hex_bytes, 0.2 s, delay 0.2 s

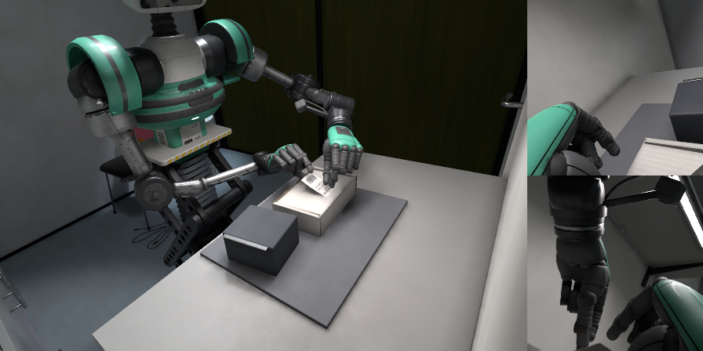R 71 360 660, 50 27 -82, 12 -96 -25, 7, tips 15 30 124, 15 61 125, 7 44 74, -10 40 66, -21 39 60. L 112 355 603, -29 87 -39, -11 37 92, 20, tips 15 -22 124, 15 -71 125, 7 -44 74, -10 -40 66, -22 -39 60. Base. Camera 1321, -5 47 88, 99 11 0

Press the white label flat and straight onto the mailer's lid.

800800800800800800EDD800800800800800800800800800800800800800800800800813817800800800C97800800800800800800800800800800800800800800800800800800
